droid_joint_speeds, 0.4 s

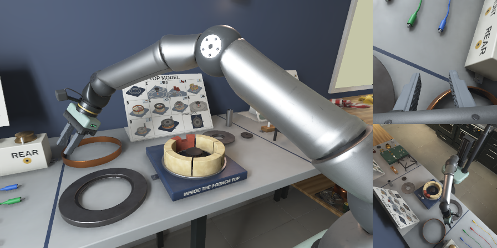R joints -24 51 16 61 23 51 80, 606 483 964, 1 59 -81, 86 41 30, 39. Torso joints 474. Base. Camera -40 387 1236, 85 -40 -34, -43 -90 1

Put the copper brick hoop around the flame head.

[-0.18, 0.22, -0.42, -0.57, -0.64, 0.84, -0.10, 0.65, 0.000, 0.000, 0.000, 0.000]
